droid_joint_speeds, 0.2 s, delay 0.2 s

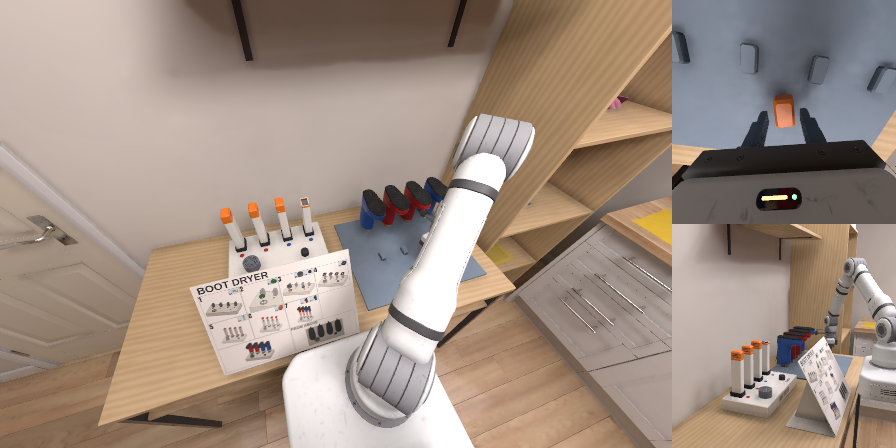R joints 48 43 110 0 27 -61, 396 -373 60, 0 0 -100, 23 -97 0, 45. Torso joints 581. Base. Head -17 47. Camera 0 127 792, 65 -20 -73, -29 -96 0

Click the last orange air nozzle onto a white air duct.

[0.00, 0.02, -0.01, 0.00, -0.01, 0.00, 0.59, 0.000, 0.000, 0.000, 0.00, 0.00, 0.00]
